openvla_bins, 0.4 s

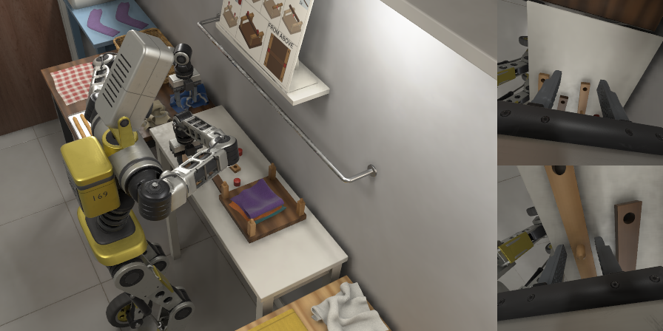R -227 -8 2090, -1 71 70, 88 -33 35, 44. L -238 -248 2146, -1 72 70, 88 -33 35, 55. Base. Camera 1485, 1 -71 -70

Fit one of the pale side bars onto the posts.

128 131 131 128 128 128 102 128 128 128 128 128 128 128 128 128 128
